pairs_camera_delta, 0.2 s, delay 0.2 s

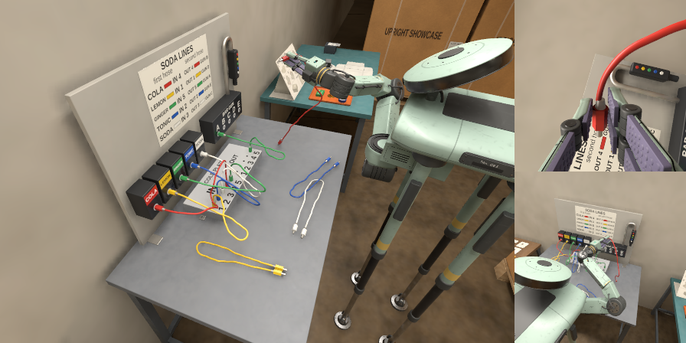R 131 -441 1079, -68 -59 44, 6 55 83, 17. Base. Camera 915, -1 -75 -66

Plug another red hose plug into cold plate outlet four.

position x=-1 y=-61 z=-57 rotation rx=+26.3 ry=+7.2 rz=-1.5 grip=-17 | base forward=+0 left=+0 turn_left=+0.0
